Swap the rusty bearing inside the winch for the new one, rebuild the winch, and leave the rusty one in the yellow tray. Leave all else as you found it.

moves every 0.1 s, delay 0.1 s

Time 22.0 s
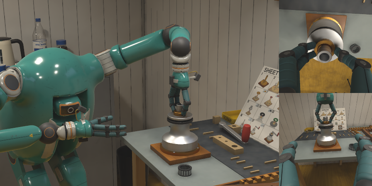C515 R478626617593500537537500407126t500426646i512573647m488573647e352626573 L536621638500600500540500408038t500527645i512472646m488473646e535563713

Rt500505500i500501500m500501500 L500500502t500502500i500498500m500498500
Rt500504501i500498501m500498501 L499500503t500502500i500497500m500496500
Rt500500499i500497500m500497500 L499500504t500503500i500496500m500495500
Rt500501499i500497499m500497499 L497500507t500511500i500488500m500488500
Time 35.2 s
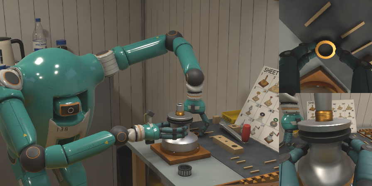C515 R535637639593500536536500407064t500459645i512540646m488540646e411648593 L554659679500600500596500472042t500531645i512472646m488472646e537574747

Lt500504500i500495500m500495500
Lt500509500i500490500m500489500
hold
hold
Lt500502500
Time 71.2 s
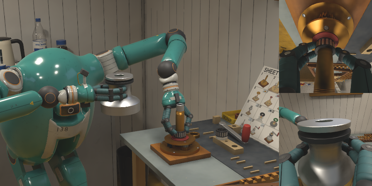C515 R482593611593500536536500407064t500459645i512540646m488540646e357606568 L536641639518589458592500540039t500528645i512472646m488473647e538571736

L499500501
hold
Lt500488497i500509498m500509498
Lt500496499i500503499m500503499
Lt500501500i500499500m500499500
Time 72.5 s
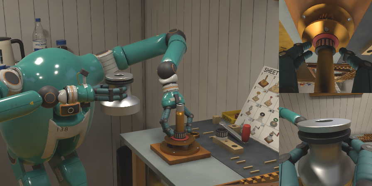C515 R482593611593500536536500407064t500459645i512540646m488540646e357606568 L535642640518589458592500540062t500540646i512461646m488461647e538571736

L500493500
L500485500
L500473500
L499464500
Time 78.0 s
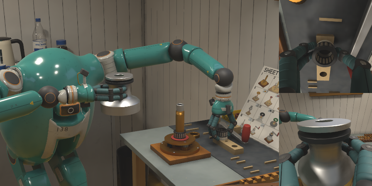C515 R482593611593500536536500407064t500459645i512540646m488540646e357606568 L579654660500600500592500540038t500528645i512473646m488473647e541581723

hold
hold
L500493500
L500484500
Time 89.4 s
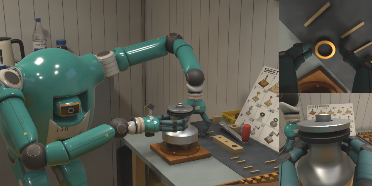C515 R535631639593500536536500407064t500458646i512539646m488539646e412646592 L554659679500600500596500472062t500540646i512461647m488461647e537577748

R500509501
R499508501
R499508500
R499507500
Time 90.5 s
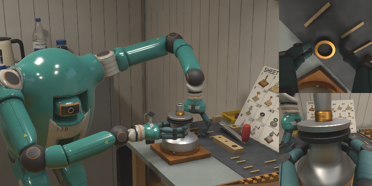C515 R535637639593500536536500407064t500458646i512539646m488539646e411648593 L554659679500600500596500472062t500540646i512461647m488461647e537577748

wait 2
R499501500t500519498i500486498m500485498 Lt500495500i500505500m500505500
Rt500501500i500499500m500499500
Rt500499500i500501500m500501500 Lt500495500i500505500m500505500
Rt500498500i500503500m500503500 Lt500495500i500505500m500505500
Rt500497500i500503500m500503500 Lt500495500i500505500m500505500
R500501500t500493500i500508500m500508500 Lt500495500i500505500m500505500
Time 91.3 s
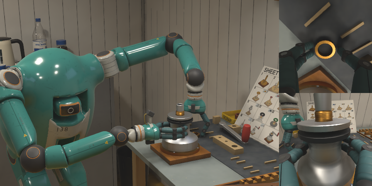C515 R535637639593499536536500407069t500456646i512542646m488542646e411648593 L554659679500600500596500472052t500535646i512466647m488466647e537577748

Rt500486499i500516500m500514500 Lt500495500i500505500m500505500
Rt500490499i500512500m500512500 Lt500495500i500505500m500506500
Rt500494500i500507500 Lt500499500i500505500m500506500
Lt500497499i500502499m500503499
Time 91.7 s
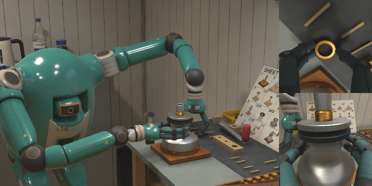C515 R535637639593500536536500407092t500445645i512554647m488553646e411648593 L554659679500600500596500472042t500530646i512471647m488471647e537577748

Lt500490497i500507498m500507498
Lt500482495i500511497m500511497
Lt500481494i500513497m500513496
Lt500481494m500514496
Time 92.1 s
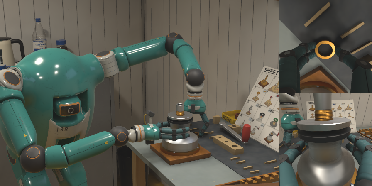C515 R535638639593500536536500407095t500443646i512556646m488555646e411648593 L554659679500600500596500472039t500529645i512472646m488472647e537577748

Li500514496
hold
hold
R494500498 L500492500
R487500495 L500484500500498500500
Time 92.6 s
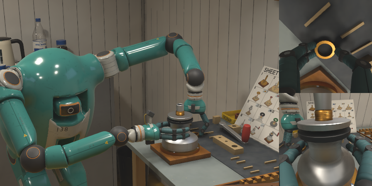C515 R535638639593500536536500407095t500443646i512556646m488555646e411648593 L554659679500600500596500472039t500528645i512472646m488472647e537577748

R478499492 L500472500500494500500
R472499490 L500462499500490500500
R470499489 L498454495500488500500
R470500488 L495451490500486500500e497486496
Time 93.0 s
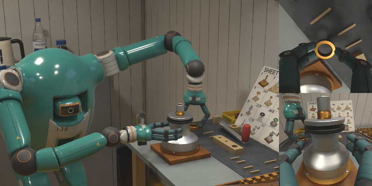C515 R527637636593500536536500407095t500443646i512556646m488555646e402650590 L554647679500600500598500480039t500528645i512472646m488472647e536574751

R469497488 L492453483500486499500e499484487
R468493488 L489456476501486499500
R468489488 L487458471500487500500
R468486487e469484482 L487460469500487500500
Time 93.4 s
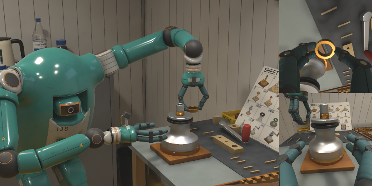C515 R513636630593500536536500407095t500443646i512556646m488555646e389649584 L551627672501600500600499501039t500528645i512472646m488472647e535568746

R468480487e470479481 L486461468500487500500
R468478488e469479484 L484464466500487500500
R468477488e468478487 L482473462500486500500
R468477488 L481484458500486500500
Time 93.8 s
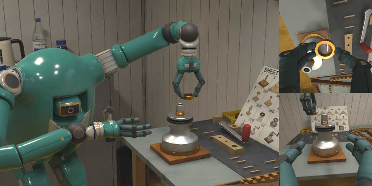C515 R499628625593500536536500407095t500443646i512556646m488555646e375641577 L544610658500600500598500520039t500528645i512472646m488472647e535562732

R470479488 L482495459500488500500e493490462
R473481489 L484502466500491500500
R480485493 L490508480500495500500
R487490496 L497512493499498500500
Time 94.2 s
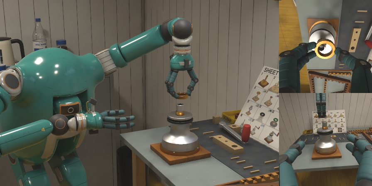C515 R485619620593500536536500407095t500443646i512556646m488555646e361630573 L537606641500600501593500538039t500528645i512472646m488472647e533558715

R494495498 L501508499
hold
hold
hold
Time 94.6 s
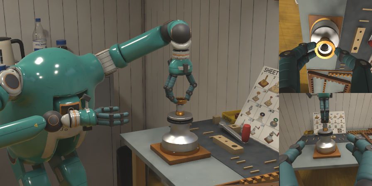C515 R482616618593500536536500407095t500443646i512556646m488555646e357626572 L536609639500600500592500540039t500528645i512472646m488472647e533559713

hold
L500507500
L500514500
L500518500
L500518500
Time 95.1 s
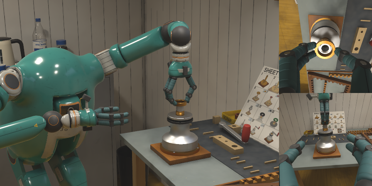C515 R482616618593500536536500407095t500443646i512556646m488555646e357626572 L536612639500600500592500539039t500528645i512472646m488472647e533560714

L500515501
L500510500
L500505500
hold
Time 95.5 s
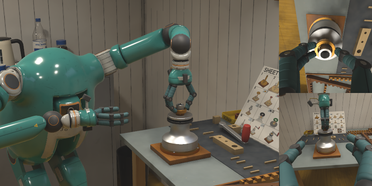C515 R482616618593500536536500407095t500443646i512556646m488555646e357626572 L536619639500600500592500540039t500528645i512472646m488472647e535562714

hold
L500501500500509500500
L500501500500520500500
L500501500501528500500
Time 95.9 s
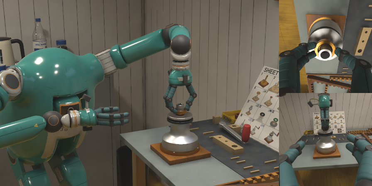C515 R482616618593500536536500407095t500443646i512556646m488555646e357626572 L536619639499600500594501535039t500528645i512473646m488473646e535563714

L500501500501533500500
L500501500500530500500e500500500
L500501500500523500500
L500501500500513500500
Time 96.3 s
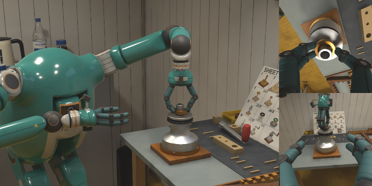C515 R482616618593500536536500407095t500443646i512556646m488555646e357626572 L536619639499600500600501491038t500528645i512473646m488473646e535564714

L500501500500505500500
hold
hold
Lt500491498i500507499m500507499
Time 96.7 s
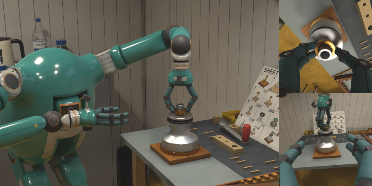C515 R482616618593500536536500407095t500443646i512556646m488555646e357626572 L536619639500600500598500479039t500528645i512473646m488473646e535564713

L499501501t500499500i500501500m500501500
Lt500502500i500499500m500499500
L498501500t500502500i500497500m500497500
Lt500503500i500496500m500496500
L498501501t500507500i500492500m500491500
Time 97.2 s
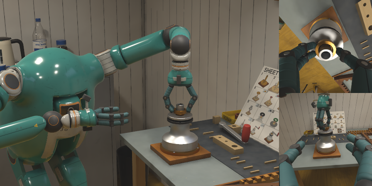C515 R482616618593500536536500407095t500443646i512556646m488555646e357626572 L535619639500600500598500479044t500532645i512471646m488471647e535564714

L495500501t500517500i500484500m500484500
L493499501t500526499i500479500m500479500
L492499501t500518500m500483500
L490500500t500508500
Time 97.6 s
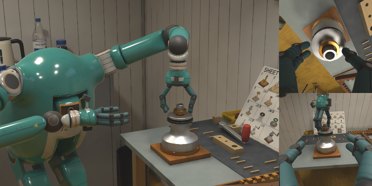C515 R482616618593500536536500407095t500443646i512556646m488555646e357626572 L533619639500600500598500479080t500551646i512454647m488454647e535564714

L481500490
L471500482i500498500
L468500488
L469500502500500500500t500496500
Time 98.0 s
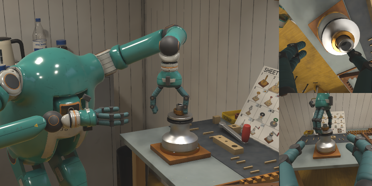C515 R482616618593500536536500407095t500443646i512556646m488555646e357626572 L524620634500600500598500480094t500558645i512448646m488447647e534563710

L477500519t500494500
L488500531
L506501536t500497500
L520501531t500502500e504501532
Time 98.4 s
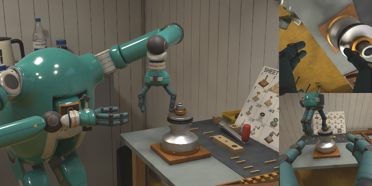C515 R481616618593500536536500407095t500443646i512556646m488555646e357626572 L515619642500600500598500478086t500550645i512447646m488447647e534562713

L529501515t500504500
L530501498t500507500
L523501481t500509500
L512501469t500510499
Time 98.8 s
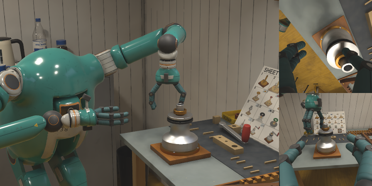C515 R482616619593500536536500407095t500443646i512556646m488555646e357626572 L526620648500600501598500481084t500548646i512447646m488447647e536563722

L495500463t500506499
L482500468t500499500
L474500485t500495501
L472500502t500494501
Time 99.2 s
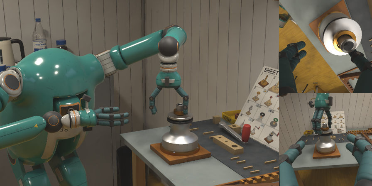C515 R482616618593500536536500407095t500443646i512556646m488555646e357626572 L523620634500600500598500480096t500560644i512447646m488447647e534563710

L479500519t500493501
L488500531t500492501e503494527
L506501537t500495501
L521502531
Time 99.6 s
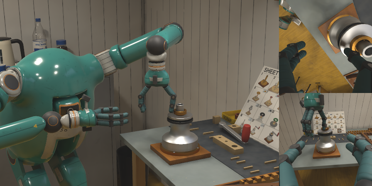C515 R481616618593500536536500407095t500443646i512556646m488555646e357626572 L515620642500600500598500478087t500551646i512447646m488447647e534561713

L529502515t500503500
L530501499t500507500
L523501481t500509499
L513501468t500510499
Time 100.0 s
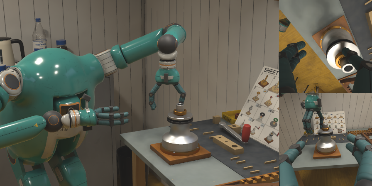C515 R482616619593500536536500407095t500443646i512556646m488555646e357626572 L526620648500600501598500481084t500548646i512447646m488447647e536563722

L496501462t500506499
L481500468t500499500
L473499485t500495501
L472500503t500494501e497494498
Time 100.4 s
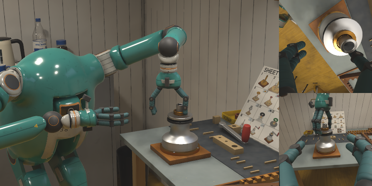C515 R482616618593500536536500407095t500443646i512556646m488555646e357626572 L523620634500600501598500480096t500560645i512447646m488447647e534564710

L479501519t500494501e500493514
L489501531t500493501
L506501536t500496500
L521500530
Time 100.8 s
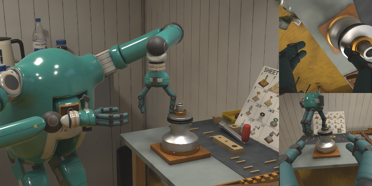C515 R481616618593500536536500407095t500443646i512556646m488555646e357626572 L515620642500600500598500478086t500551646i512447646m488447647e534561713

L529501515t500503500
L531502499t500507500
L523502481t500509500
L512501468t500510499
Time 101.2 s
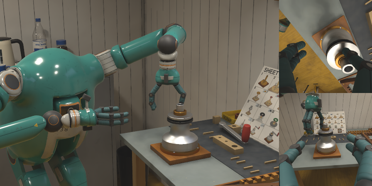C515 R482616619593500536536500407095t500443646i512556646m488555646e357626572 L526620648500600501598500481084t500548646i512447646m488447647e536563722

L496501462t500505499
L482500469t500498500
L474500485t500495501e494494483
L472500502t500494501
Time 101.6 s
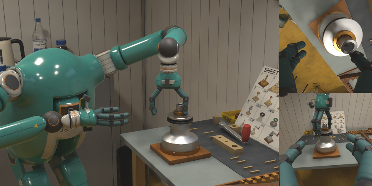C515 R482616618593500536536500407095t500443646i512556646m488555646e357626572 L523621634500600500598500480096t500560644i512447646m488447647e534564710

L479500519t500493501
L489501531t500492501
L506502537
L520501530
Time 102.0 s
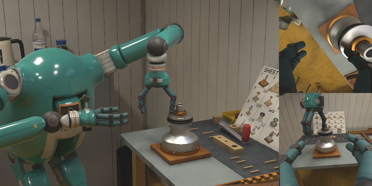C515 R481616618593500536536500407095t500443646i512556646m488555646e357626572 L515621642500600500598500478086t500550646i512447646m488447647e534562713

L529501514t500503500
L531501498t500506500
L524501481t500508500
L514501471t500510499
